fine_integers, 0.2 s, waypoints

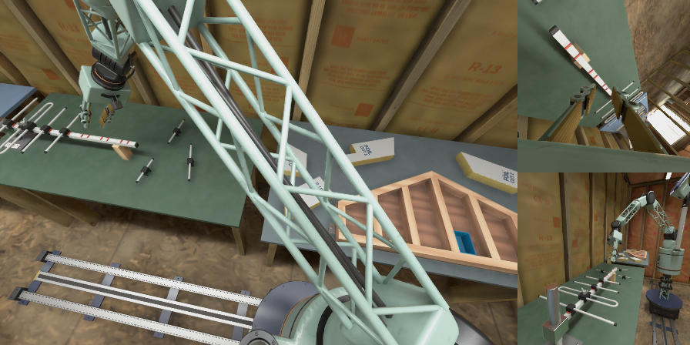R 547 953 204, -12 64 -76, -67 51 53, 42. Base. Camera 49 222 799, 54 10 -84, 18 -98 0
54693,95267,20381,-10844,25987,10193,4196,0,0,0

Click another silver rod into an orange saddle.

54836,91949,20155,-9033,27571,10636,4196,1,20,1
